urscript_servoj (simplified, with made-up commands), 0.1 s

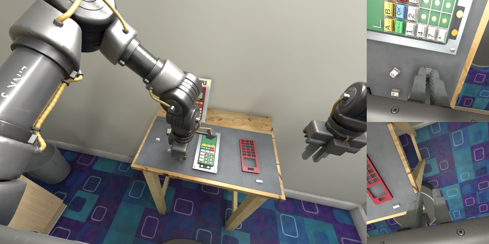R joints 121 45 -123 123 -70 13 -9, 447 -318 111, 0 0 -100, -13 -99 0, 18. L joints 113 1 -130 113 -46 7 -80, 440 66 18, 0 0 -100, -99 10 0, 9. Torso joints 608. Base. Camera 129 13 541, 67 11 -73, 17 -99 0
right: servoj([2.1132, 0.7870, -2.1446, 2.1411, -1.2243, 0.2270, -0.1559])
right: rq_move(213)
left: servoj([1.9658, 0.0176, -2.2667, 1.9653, -0.8028, 0.1305, -1.3881])
left: rq_move(235)
set_torso([0.608])
set_base([0.000, 0.000, 0.0000])

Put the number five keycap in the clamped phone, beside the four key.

left: servoj([1.9696, 0.0186, -2.2644, 1.9664, -0.8039, 0.1343, -1.3876])
left: rq_move(242)
set_base([0.000, 0.000, 0.0002])
